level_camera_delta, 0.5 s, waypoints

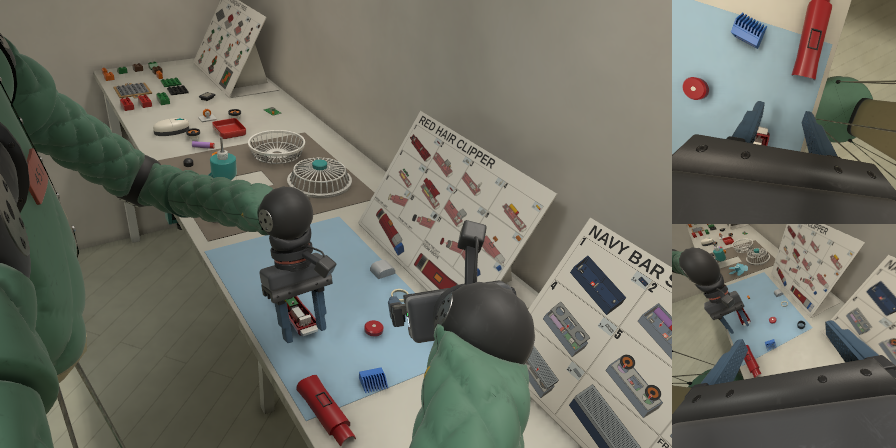R 146 485 592, 1 52 85, 98 -15 8, 110. L -36 718 788, 15 95 -26, -87 0 -49, 54. Camera 785, 1 54 84, 100 -3 0

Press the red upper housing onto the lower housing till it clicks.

R500500500500500500500 L535517387500496501500
